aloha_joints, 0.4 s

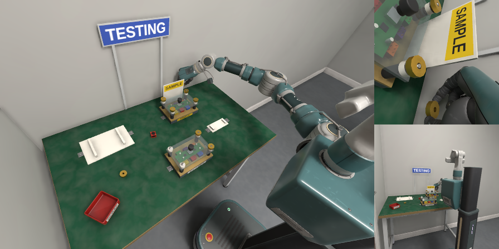R joints 86 39 -86 56 102 -48 -62, 763 -230 852, 39 -19 -90, 44 90 0, 12, tips 15 27 124, 15 64 125, 6 44 68, -10 40 60, -21 40 54. Torso joints 556. Base. Camera 212 425 1460, 39 -54 -75, -73 -68 12
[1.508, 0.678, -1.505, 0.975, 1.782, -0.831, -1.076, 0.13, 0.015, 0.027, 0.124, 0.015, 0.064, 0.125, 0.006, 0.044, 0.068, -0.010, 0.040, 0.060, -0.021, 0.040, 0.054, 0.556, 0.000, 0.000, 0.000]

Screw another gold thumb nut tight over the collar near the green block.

[1.677, 0.642, -1.545, 1.014, 1.788, -0.942, -0.963, 0.00, 0.016, 0.036, 0.122, 0.016, 0.057, 0.123, 0.006, 0.044, 0.065, -0.010, 0.040, 0.059, -0.021, 0.041, 0.052, 0.557, 0.000, 0.000, 0.001]
